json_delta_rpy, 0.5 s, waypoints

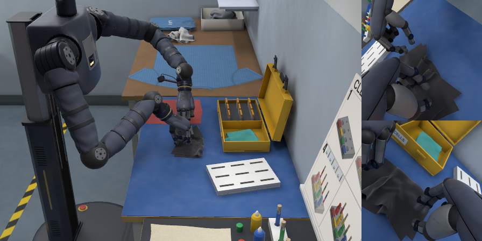R 456 -43 54, 0 0 -100, 98 20 0, 14, tips 15 32 124, 24 61 125, 6 61 125, -10 40 66, -21 39 60. L 446 112 50, 0 -1 -100, -7 100 -1, 13, tips 15 -32 124, 23 -61 126, 6 -61 125, -10 -40 66, -21 -39 59. Base. Camera 583 -1496 946, -8 87 -48, 100 8 -1

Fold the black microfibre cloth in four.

{"right": {"position": {"x": -0.3, "y": 4.3, "z": -32.1}, "rotation": {"roll": 0.2, "pitch": -0.1, "yaw": 0.0}, "grip": 0.14, "thumb": {"thumb_x": 0.1, "thumb_y": 0.0, "thumb_z": 0.0}, "index": {"index_x": 0.1, "index_y": 0.2, "index_z": 0.1}, "middle": {"middle_x": 0.0, "middle_y": -0.3, "middle_z": 0.3}, "ring": {"ring_x": -0.1, "ring_y": -0.1, "ring_z": -0.4}, "little": {"little_x": -0.4, "little_y": 0.0, "little_z": 0.0}}, "left": {"position": {"x": -1.5, "y": 2.1, "z": -26.7}, "rotation": {"roll": 0.1, "pitch": 0.1, "yaw": 0.0}, "thumb": {"thumb_x": 0.1, "thumb_y": 0.3, "thumb_z": 0.1}, "index": {"index_x": 0.3, "index_y": 0.0, "index_z": -0.1}, "middle": {"middle_x": 0.0, "middle_y": -0.2, "middle_z": 0.1}, "ring": {"ring_x": -0.1, "ring_y": 0.6, "ring_z": 0.0}, "little": {"little_x": 0.6, "little_y": 0.0, "little_z": 0.0}}}
